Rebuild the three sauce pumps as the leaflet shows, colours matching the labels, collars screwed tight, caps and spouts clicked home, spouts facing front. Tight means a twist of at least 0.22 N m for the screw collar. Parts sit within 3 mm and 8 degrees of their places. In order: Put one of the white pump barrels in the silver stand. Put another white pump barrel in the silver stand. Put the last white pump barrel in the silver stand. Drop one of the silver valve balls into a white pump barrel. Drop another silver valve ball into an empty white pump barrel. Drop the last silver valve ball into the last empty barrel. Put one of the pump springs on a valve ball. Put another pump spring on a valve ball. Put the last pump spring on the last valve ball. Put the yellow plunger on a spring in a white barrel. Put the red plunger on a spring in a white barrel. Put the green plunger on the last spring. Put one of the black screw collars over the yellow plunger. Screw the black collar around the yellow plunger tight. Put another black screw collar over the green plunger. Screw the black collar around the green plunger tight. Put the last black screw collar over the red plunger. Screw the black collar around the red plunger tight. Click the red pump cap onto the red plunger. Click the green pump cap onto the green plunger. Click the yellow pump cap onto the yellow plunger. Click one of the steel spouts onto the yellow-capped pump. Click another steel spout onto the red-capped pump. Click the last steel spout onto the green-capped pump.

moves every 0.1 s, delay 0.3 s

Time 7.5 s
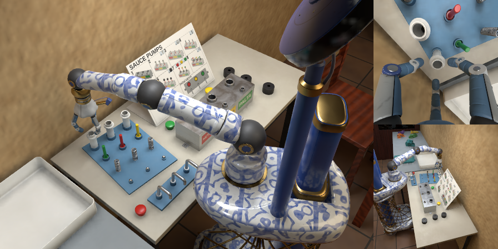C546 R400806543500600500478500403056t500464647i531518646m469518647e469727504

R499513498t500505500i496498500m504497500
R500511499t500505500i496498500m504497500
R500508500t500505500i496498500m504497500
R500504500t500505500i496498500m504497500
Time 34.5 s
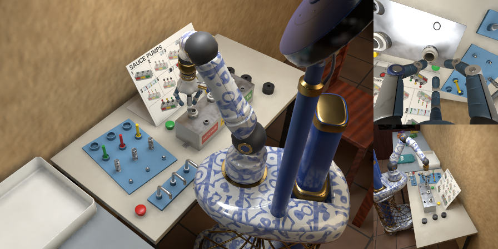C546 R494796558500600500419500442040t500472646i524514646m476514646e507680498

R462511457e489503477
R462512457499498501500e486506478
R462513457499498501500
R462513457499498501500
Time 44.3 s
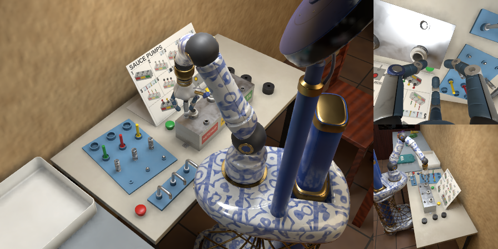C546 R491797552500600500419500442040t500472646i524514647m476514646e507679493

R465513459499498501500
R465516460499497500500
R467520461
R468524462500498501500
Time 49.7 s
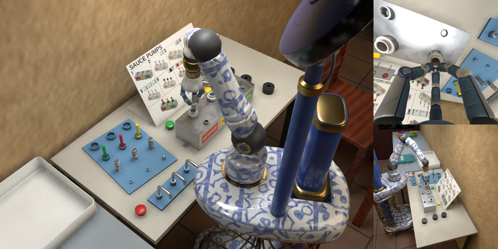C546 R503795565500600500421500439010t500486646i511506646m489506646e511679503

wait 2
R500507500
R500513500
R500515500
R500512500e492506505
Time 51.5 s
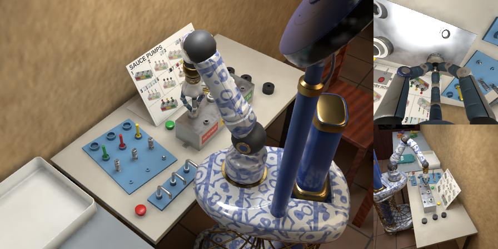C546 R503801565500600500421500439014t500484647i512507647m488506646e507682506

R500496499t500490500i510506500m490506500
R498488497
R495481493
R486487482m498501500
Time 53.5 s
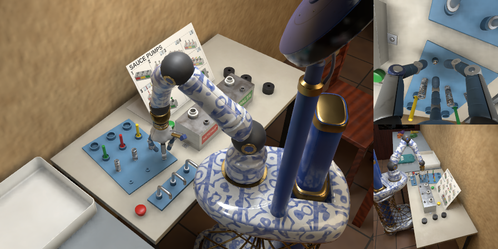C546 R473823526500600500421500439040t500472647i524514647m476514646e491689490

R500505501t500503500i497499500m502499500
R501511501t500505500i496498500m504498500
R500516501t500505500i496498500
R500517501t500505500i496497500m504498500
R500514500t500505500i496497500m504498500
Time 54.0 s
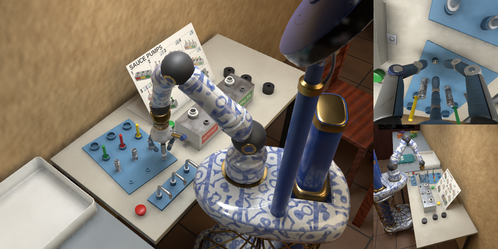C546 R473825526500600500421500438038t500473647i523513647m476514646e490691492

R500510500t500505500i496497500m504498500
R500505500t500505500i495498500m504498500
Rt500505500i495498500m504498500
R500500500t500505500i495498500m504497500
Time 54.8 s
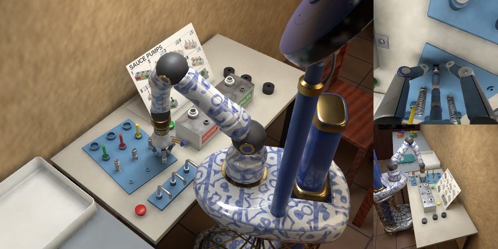C546 R473832527500600500421500439015t500486647i513508647m485508647e487695496

Rm505498500
Rt500505499i493496497m503498498
Rt500506498i492495497m503498497
R501498500m504498496
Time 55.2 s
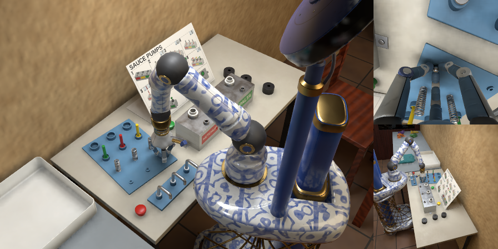C546 R473832526500600500421500439012t500485647i513508647m489506647e487695496

R501485501
R503471504
R510459511500501500500
R517454520500502499500t500505498i493495496m505498498e527476486
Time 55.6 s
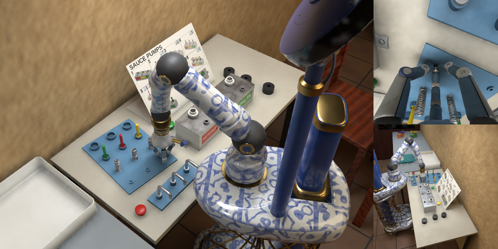C546 R473831526500600500421500439010t500487647i511507647m489506646e488693495

R523455528500502499500i492495496m506497498e528479492
R527460533500502499500t500506497m506497497e526483501
R531466538e523487508
R533470541500502499500e519490512
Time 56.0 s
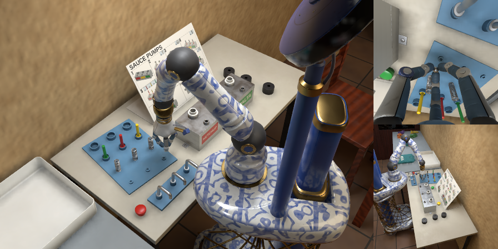C546 R478814532500600500420500440010t500487646i511507647m489506646e499683490

R533474542i491494495m506497497e515494514
R534477543501502500500e512497516
R536480544
R536482544501502499500
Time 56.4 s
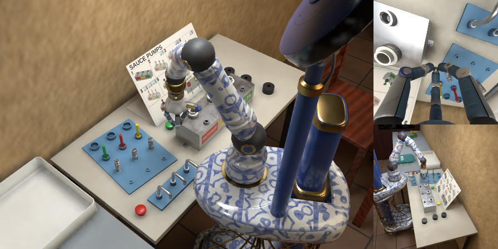C546 R490800548500600499419499442010t500487646i511507647m489506646e508679495

R536485544500502499500t500504499i494495497m504499499
R536487544t500505498i493495496
R536489545500501500500t500504498
R536490545501502499500e501513531
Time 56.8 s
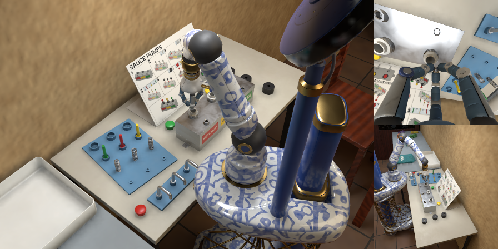C546 R505792566500600500417500444010t500487646i511507647m489506646e511679504

R537493545501502499500e501515533
R537495545501502500500e505517536
R538498546501502500500t499505498m505498497e509520538
R537502545501502500500t499506498i492495496m506498497e512523539
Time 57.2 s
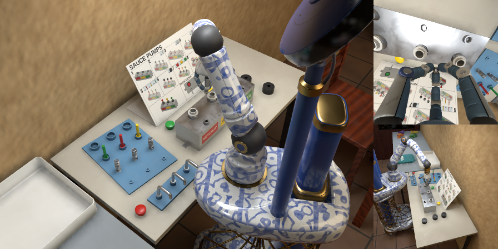C546 R519787585500600499416500446010t500487646i511507647m489506647e512684517

R535508543m506497497e514526539
R533513540501502500500t499506497i491494495
R523518529t499506497
R513519516t499506497
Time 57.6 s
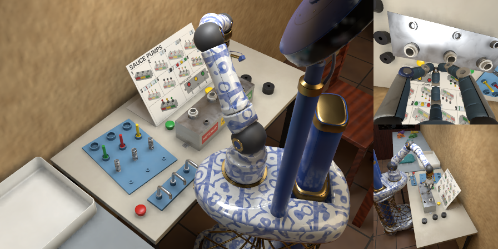C546 R535787604500600499415500448010t500487647i511508647m489506646e517694534

R504513506
Rt499505498i492494496m505498498
Rt499504498i493495496m504498498
hold
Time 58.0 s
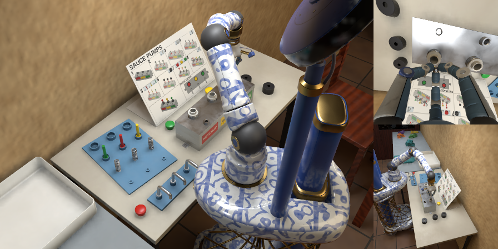C546 R544794615500600499414500449010t500487646i511508647m489506646e521702543

hold
R500500500
hold
hold
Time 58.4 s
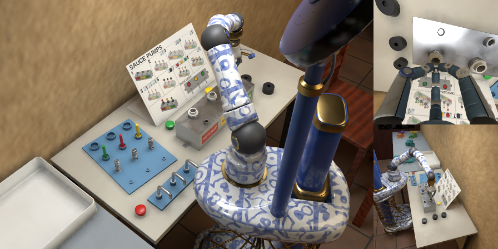C546 R544795615500600500414500449010t500487647i511508647m489506647e521702543

R500507500
R500514500
R500516500
R500513500
R501508500
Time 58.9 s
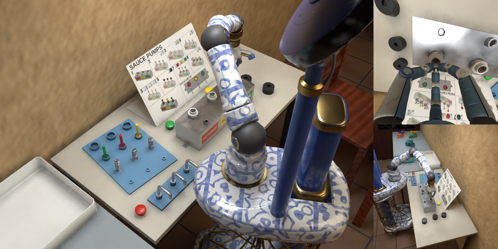C546 R544798615500600500414500449010t500487646i511508647m489506647e521703544

hold
hold
hold
Rt500502499i497497498m502499499
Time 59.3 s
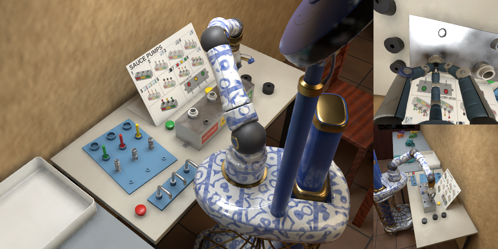C546 R544801615500600500414500449010t500487646i511508647m489506647e521704545

R500499500500499500500t500499500i499500500m501500500
Ri501500500m499501500
Rt500499500i501501500m498501500
Rt500498500i502501500m498501500
Rt500497500i503502500m497502500
R500499500t500492500i508504500m493504500
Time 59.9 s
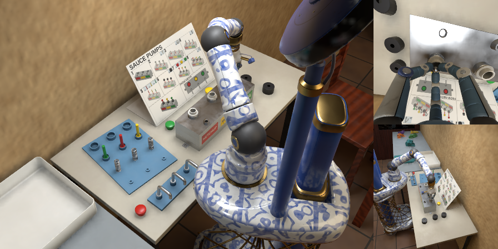C546 R544801615500600500414500448013t500485647i512508647m488507647e521704545

R499497499t500487500i512506500m489507500
R496489496t500487500i513506500m488507500
R490482491500501500500
R478482481m495503500e485483479
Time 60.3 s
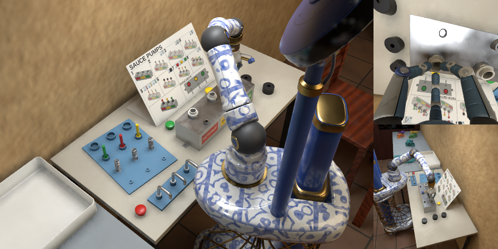C546 R544801615500600500414500448028t500477647i518512647m482510647e521704545

R466488471e478481472
R459494465
R457497463
R458499463
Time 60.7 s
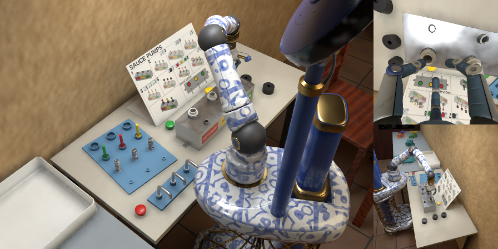C546 R535794608500600501414500449046t500469647i527516647m473515647e516697536

R457500463
R458501463
R458502464e486491471
R458503464e486494472
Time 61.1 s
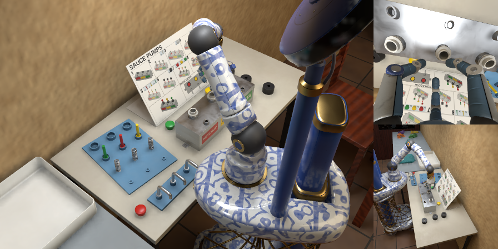C546 R518794592500600501414501449047t500469647i527516647m473515647e509689522

R458503464499500500500e488495473
R458504464e490495473
R458504463e490496474
R459505464e490498476
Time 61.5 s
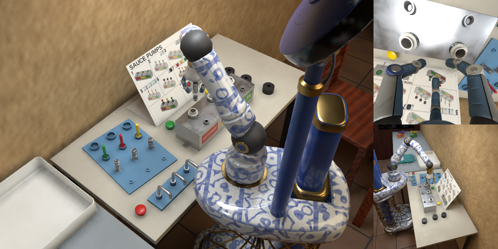C546 R501795577500600501414501449047t500469647i527516647m473515647e504686509

R458505463e490499476
R458506464e490501477
R458506464e489503478
R459506464e489504478
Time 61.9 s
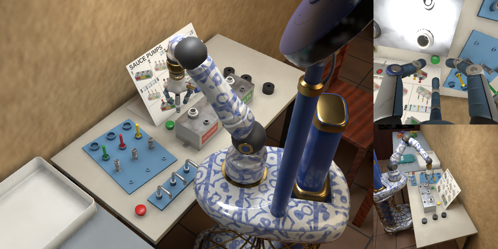C546 R483797561501600500414501449047t500469647i527516647m473516647e499685498

R459507464e488506479
R459507464e487508480
R459508464e487509480
R459509464e486511481
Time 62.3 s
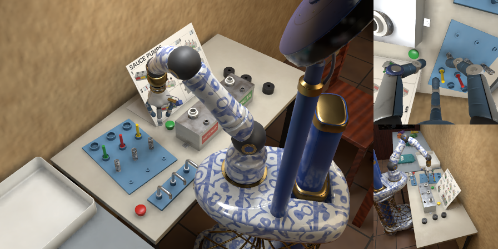C546 R466800546501600501414501449047t500469647i527516647m473516647e495686489

R460510465e486512481
R459510464e485514481
R459512464e484516482
R461514466e484518484
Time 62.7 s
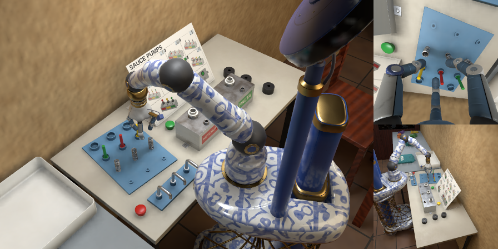C546 R449803531501600500414501449047t500469647i527516647m473516647e489691480

R463516468e484520485
R473516476e487518490
R483515484e490514495
R492509494e495507499
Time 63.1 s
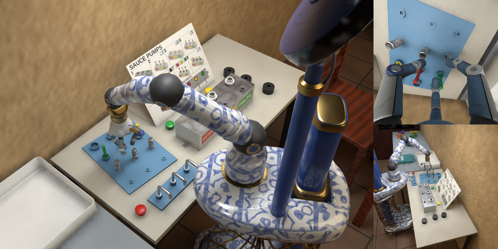C546 R433809517501600501414501449047t500469647i527516647m473516647e482699473

R498503499e498502500
hold
hold
hold
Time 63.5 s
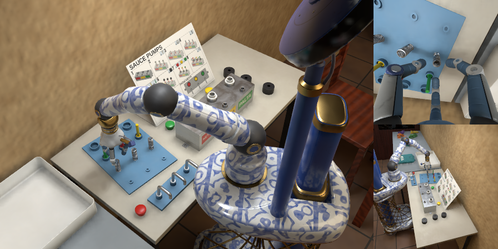C546 R428814512501600500414501449047t500469647i527516647m473516647e479703471

R500504499t500506500i495497500m505497500
R499509499499500500500
R499513499t500506500i495497500
R499515499t500506500i495497500m505497500
R500513499t500506500i495497500m505497500
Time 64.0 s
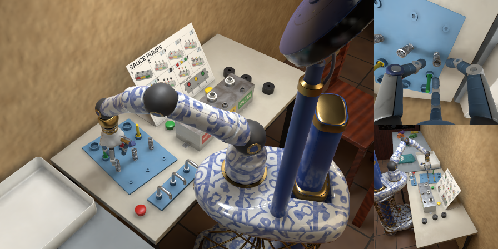C546 R428815512500600500414500449042t500472647i526515647m475514647e479703471

R500509499t500506500i495497500m505497500
R500504500t500506500i494497500m505497500
R500501500t500506500i494497500m505497500
Rt500506500i494497500m505497500
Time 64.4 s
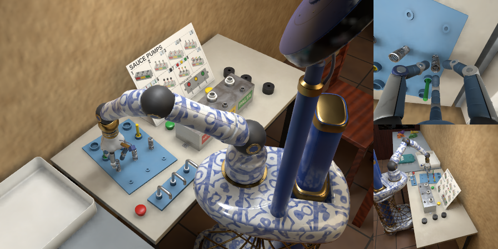C546 R428820512500600500414500449028t500479647i520511647m480511647e477706472

Rt500501499i494496499m505497499
Rt500503498i496497497m503498498
Rt500506497i492495495m507496496
Rt500508497m508497496
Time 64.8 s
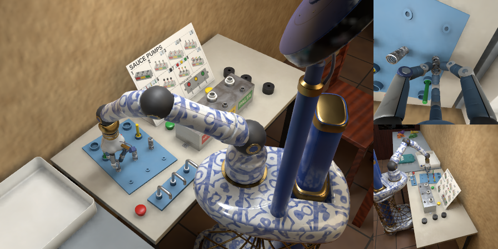C546 R428821512500600499414500449018t500484648i515509648m485509647e476706472

hold
Rm507496496
hold
R500498500
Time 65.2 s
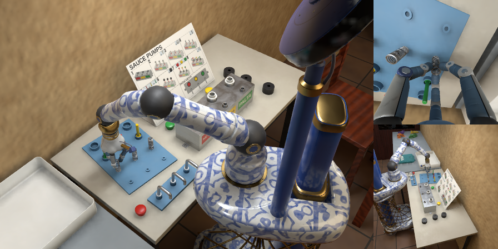C546 R428821512500600499414500449016t500485647i514508647m485508647e476706472

R500488500
R501477501
R507469505
R514466511500501500500e516479499
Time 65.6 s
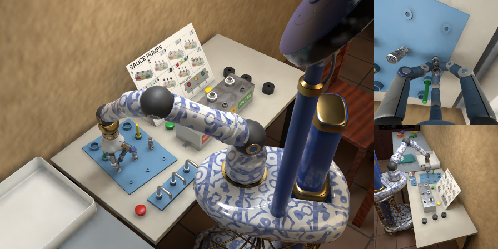C546 R428820512500600499414500449016t500485647i514508647m485508646e477705472

R525466520
R533470527500502500500
R539474532
R541478534500502499500
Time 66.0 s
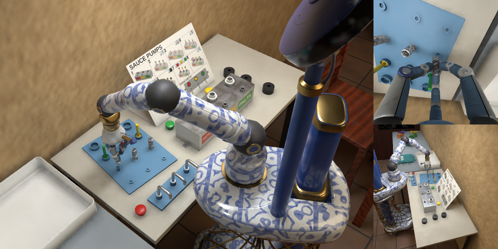C546 R432807515500600500414499450016t500485647i514508647m485508646e484696472

R542481535500502499500
R543483535500502499500e519485514
R544484535500502499500e518487513
R544485535500502499500e517489514
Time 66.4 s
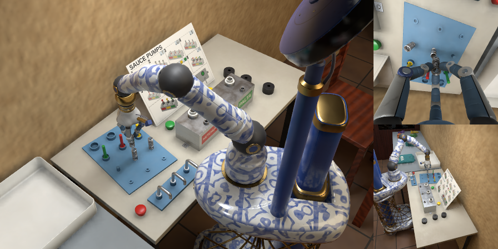C546 R448797528499600499412499452016t500485647i514508647m485508646e493687479

R543486535501502499500e516490516
R543487536501502499500e515492516
R544488535500502499500e513494517
R544489535500502500500e511496518
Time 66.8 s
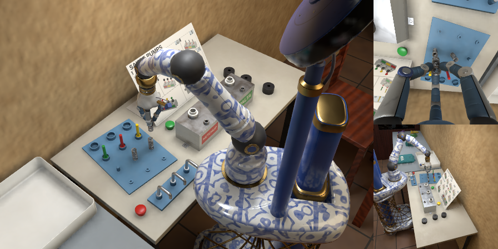C546 R466790543499600499411499454016t500485647i514508647m485508646e501681486

R544490536500502500500
R544491536501502499500
R544492536501502499500
R544493535500502499500
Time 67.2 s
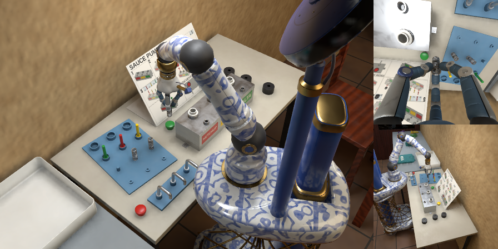C546 R484785558499600499410499457016t500485647i514508647m485508646e506679494

R544495536500502500500
R544496536500502500500
R544499536501502500500e502510529
R541503533501502499500
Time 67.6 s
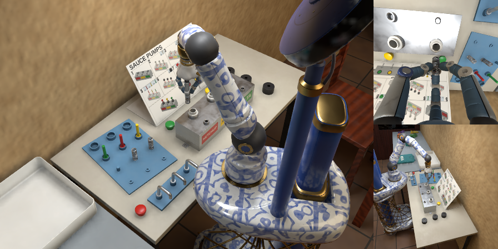C546 R502782573500600499409499460016t500485647i514508647m485508646e509680504

R531508525
R520510516
R509507507501501500500
R503503502
